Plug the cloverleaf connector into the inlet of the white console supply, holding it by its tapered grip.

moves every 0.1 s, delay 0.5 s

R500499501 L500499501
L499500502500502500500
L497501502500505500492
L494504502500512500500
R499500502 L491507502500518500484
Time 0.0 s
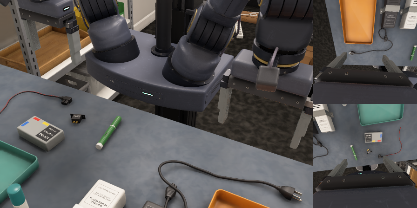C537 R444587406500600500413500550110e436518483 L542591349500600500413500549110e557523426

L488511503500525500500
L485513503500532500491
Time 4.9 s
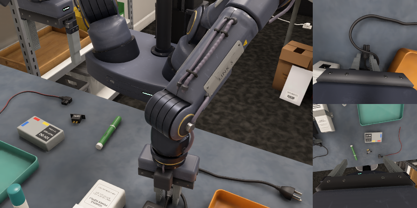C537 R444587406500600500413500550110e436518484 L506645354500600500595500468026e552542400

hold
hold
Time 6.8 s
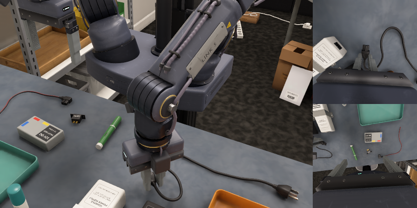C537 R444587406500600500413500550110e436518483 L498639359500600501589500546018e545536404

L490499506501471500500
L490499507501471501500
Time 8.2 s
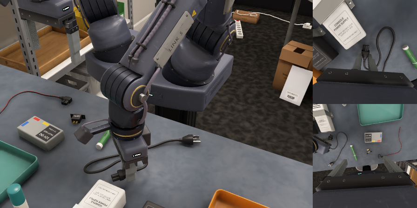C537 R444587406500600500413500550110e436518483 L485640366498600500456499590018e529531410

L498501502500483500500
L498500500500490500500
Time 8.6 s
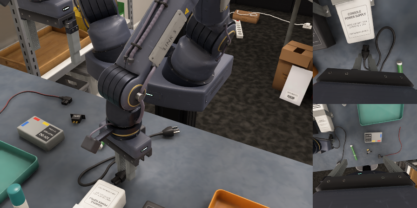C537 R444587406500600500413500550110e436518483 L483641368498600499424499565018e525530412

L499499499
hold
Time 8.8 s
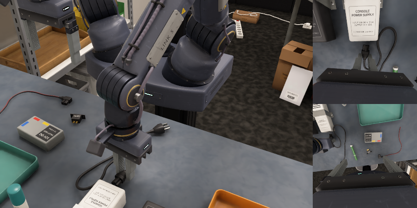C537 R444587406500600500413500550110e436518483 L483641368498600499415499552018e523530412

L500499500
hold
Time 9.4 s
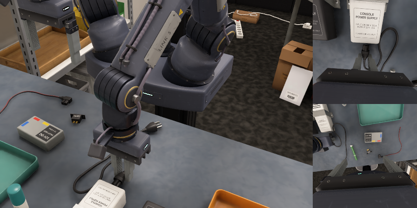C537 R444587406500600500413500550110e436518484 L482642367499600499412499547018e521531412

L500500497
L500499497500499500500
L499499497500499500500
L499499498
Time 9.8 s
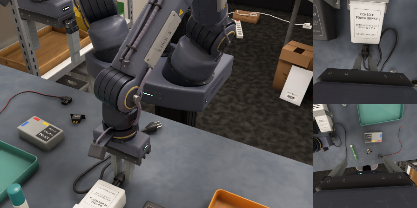C537 R444587406500600500413500550110e436518484 L482642367499600499412499547018e521531412

L499499499
L499499499
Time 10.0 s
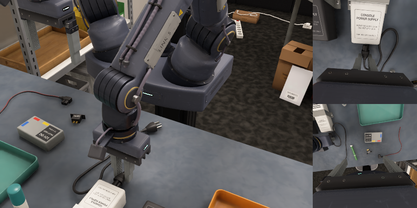C537 R444587406500600500413500550110e436518484 L482642366499600499411499546018e521531412

L499499498
L499499497
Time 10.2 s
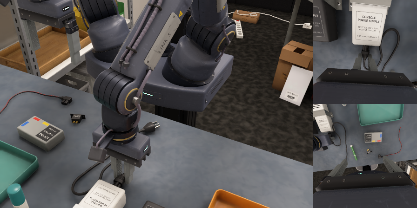C537 R444587406500600500413500550110e436518484 L482642365499600499411499545018e521531411

hold
hold
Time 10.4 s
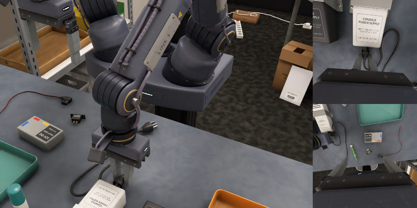C537 R444587406500600500413500550110e436518484 L482642365499600499410499544018e521532411

hold
L498499497
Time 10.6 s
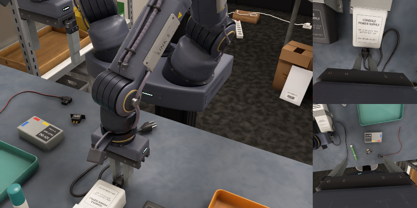C537 R444587406500600500413500550110e436518484 L481642364499600499410499544018e520532411

hold
L498499496
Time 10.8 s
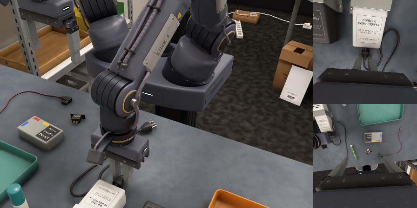C537 R444587406500600500413500550110e436518484 L482642364499600500410499544018e520532411

hold
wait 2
L499499498
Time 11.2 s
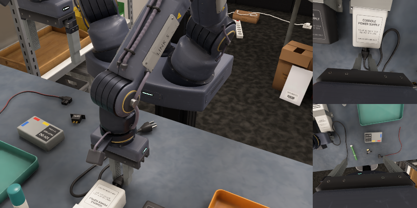C537 R444587406500600500413500550110e436518483 L481641364499600500410499544018e520532411

L500500500
L501500501
L501500502
hold
L500500500
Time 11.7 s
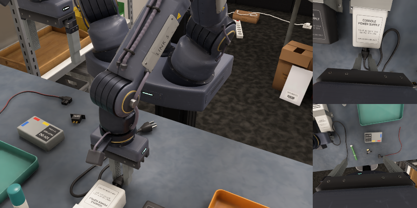C537 R444587406500600500413500550110e436518483 L481641364500600500410499544018e520532410

L499499499
L499499498
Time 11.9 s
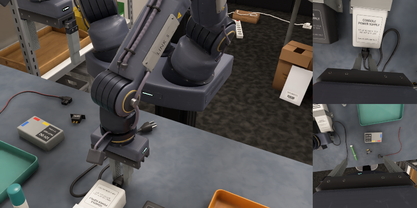C537 R444587406500600500413500550110e436518483 L481642364499600499410499544018e520532411

L498500497
L498500496
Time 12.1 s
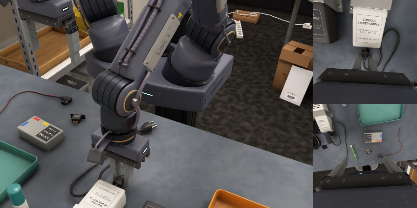C537 R444587406500600500413500550110e436518483 L482642365499600499410499544018e520532411

hold
hold
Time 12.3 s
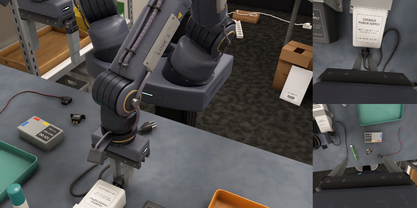C537 R444587406500600500413500550110e436518483 L482642365499600499410499544018e520532411

hold
hold
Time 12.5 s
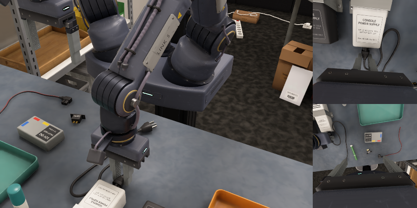C537 R444587406500600500413500550110e436518484 L482642364499600499410499544018e520532411

hold
hold
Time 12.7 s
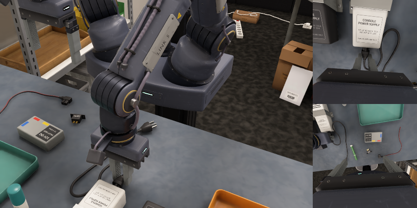C537 R444587406500600500413500550110e436518483 L481642364499600500410499544018e520532411

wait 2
L499499497
L499499498498500500500
L499498498
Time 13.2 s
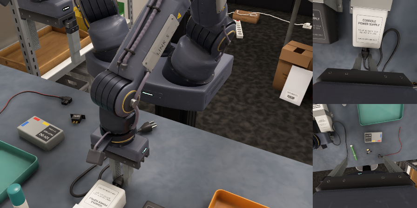C537 R444587406500600500413500550110e436518483 L481641364499600500410499544018e520532410

L499498499
L500498501
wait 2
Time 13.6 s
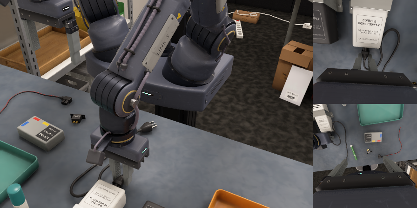C537 R444587406500600500413500550110e436518483 L481641364499600500410500544018e520532411

L500498500
L499499499
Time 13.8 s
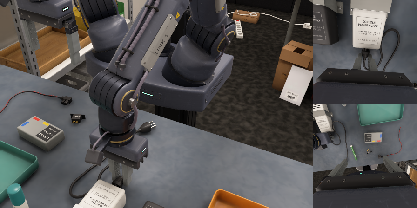C537 R444587406500600500413500550110e436518483 L481641364500600499410500545018e520532411

hold
hold
hold
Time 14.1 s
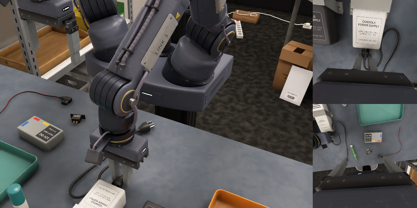C537 R444587406500600500413500550110e436518483 L481641364500600499410500544018e520532411

L499499498
L498499496
L497499494
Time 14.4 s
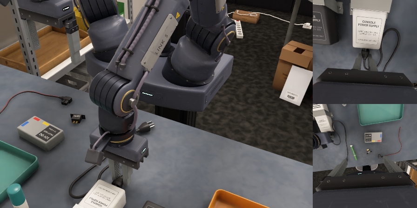C537 R444587406500600500413500550110e436518484 L481641364500600499410500545018e520532411

L496499492
L495499490498500502500
L494499488497500502500
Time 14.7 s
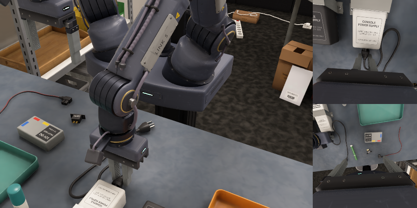C537 R444587406500600500413500550110e436518484 L481641364500600499410500544018e520532411

L493499486
R500500500 L492499484
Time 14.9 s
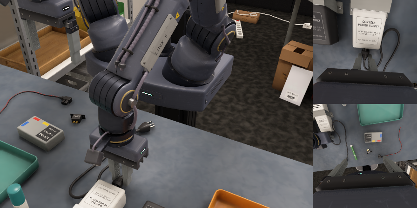C537 R444587406500600500413500550110e436518483 L481641364500600499410501545018e519532411

L491500482495500503500
L500500500500500500500
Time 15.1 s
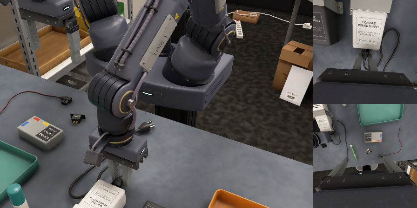C537 R444587406500600500413500550110e436518483 L481641364501600500410501544018e519533410

L502500504
hold
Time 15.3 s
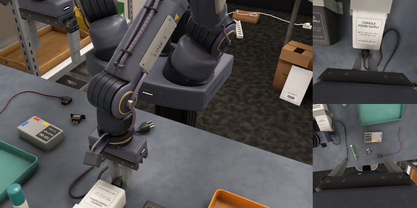C537 R444587406500600500413500550110e436518483 L481641364501600501410501544018e519533410

hold
R501499502 L501500504
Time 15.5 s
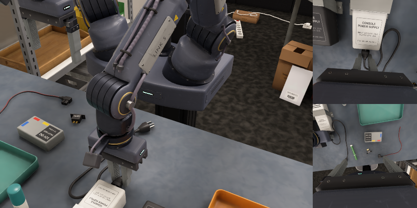C537 R444587407500600500413500550110e436518483 L481641363501600501410500544018e518534409

L502500505
hold
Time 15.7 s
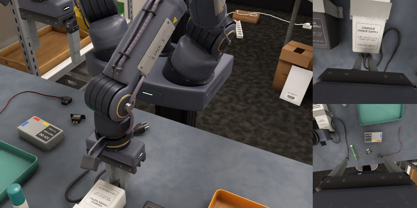C537 R444587406500600500413500550110e436518483 L480642361500600500410500544018e518534409

R500499502 L502499504500500500500
L501499502
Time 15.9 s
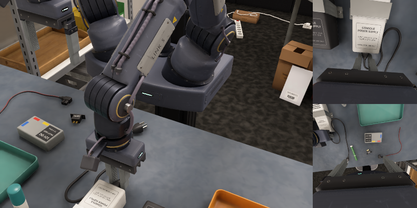C537 R444587406500600500413500550110e436518483 L480642361501600500410500544018e518534409

L501499502500501500500
L502499503
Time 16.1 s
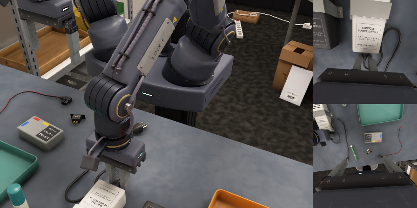C537 R444587406500600500413500550110e436518483 L480642361500600500410500544018e518534409

hold
L502499503500500500500
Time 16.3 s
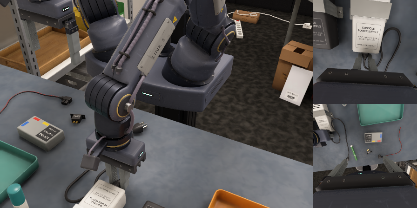C537 R444587406500600500413500550110e436518484 L480642361500600500410500544018e519534409

hold
hold
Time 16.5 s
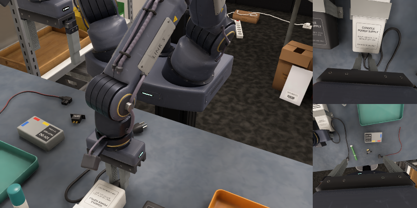C537 R444587406500600500413500550110e436518484 L480642361500600499410500544018e519534410

L500499501500500500500
hold
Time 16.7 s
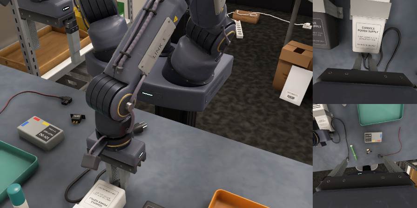C537 R444587406500600500413500550110e436518484 L480642361500600499411500545018e519533410

hold
hold
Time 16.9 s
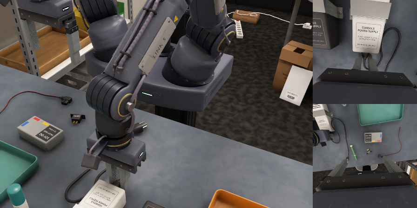C537 R444587406500600500413500550110e436518484 L480642361499600499411500545018e519533410

L500499501500500500510
hold
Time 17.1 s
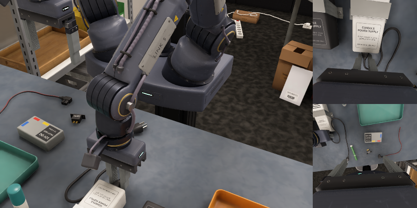C537 R444587406500600500413500550110e436518484 L480642361499600499411500545018e519533410

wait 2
L501498501
L502494502
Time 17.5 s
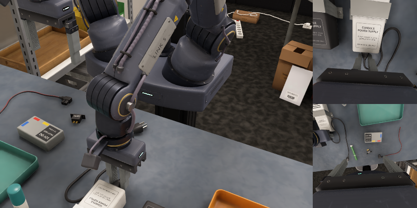C537 R444587406500600500413500550110e436518484 L480642361499600499411500545018e519533410

L502487504
L502477505
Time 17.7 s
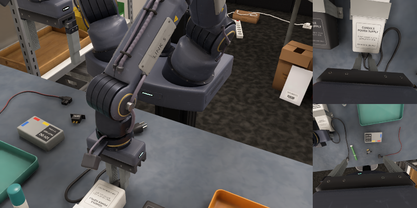C537 R444587406500600500413500550110e436518484 L480642361499600499411500545025e519533410

L502469505500500500517
L504462509
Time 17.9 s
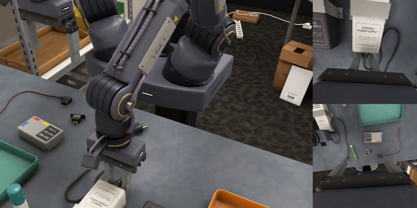C537 R444587406500600500413500550110e436518484 L480642361499600499411500545028e519533410

L506459514500500500533
L508460516
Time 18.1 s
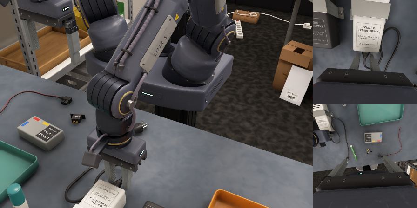C537 R444587406500600500413500550110e436518484 L480640362499600499411500545028e519533410

L508465515500500500524
L506474512
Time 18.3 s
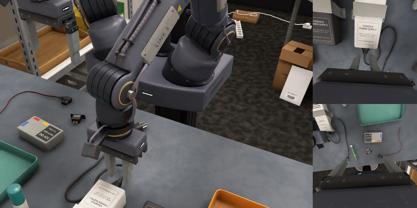C537 R444587406500600500413500550110e436518484 L481635363499600499411500545028e521531412

L503483508
L501493504
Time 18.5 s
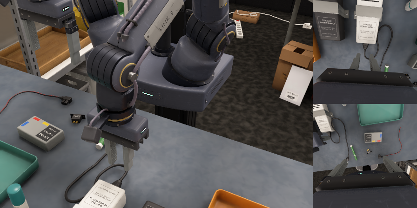C537 R444587406500600500413500550110e436518484 L482626365499600499411500545035e524527416

hold
L500499501
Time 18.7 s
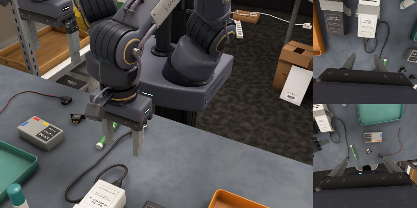C537 R444587406500600500413500550110e436518483 L483618368499600498411500545063e528523421

hold
hold
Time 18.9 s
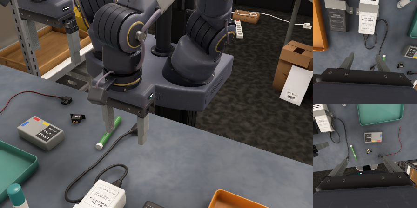C537 R444587406500600500413500550110e436518483 L485613370499600498411500545066e532521424

hold
hold
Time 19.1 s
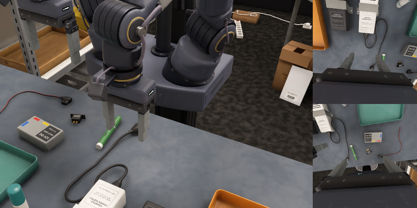C537 R444587406500600500413500550110e436518483 L485612371499600499411500545066e533521425

hold
hold
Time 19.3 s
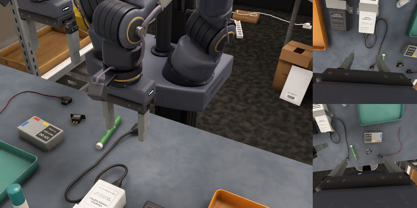C537 R444587406500600500413500550110e436518483 L485612371499600499411500545066e533521425

hold
hold
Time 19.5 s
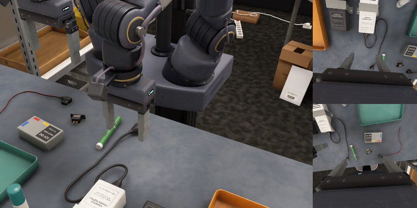C537 R444587406500600500413500550110e436518483 L485612371499600499411500545066e533521425

hold
hold
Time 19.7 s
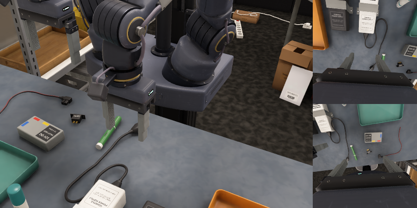C537 R444587406500600500413500550110e436518483 L485612371499600499411500545066e533521425

done
